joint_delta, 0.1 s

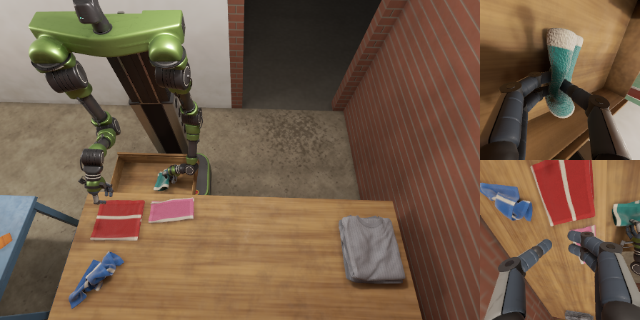R joints -15 -6 134 -20 -80 -157, 478 -160 1109, 21 0 -98, -96 21 -21, 24, tips 0 -21 145, 12 20 146, -12 20 147. L joints -11 -16 57 87 -72 41, 202 10 708, 0 -57 -82, -4 -82 57, 3, tips 0 5 144, 12 -16 144, -12 -15 146. Torso joints 764. Base. Camera 895 474 2293, -46 2 -89, 3 100 0

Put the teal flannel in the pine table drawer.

R500500500500500500499t500500500i500500500m500500500 L576529430448461456497t500477485i500517493m500520491 B500500500
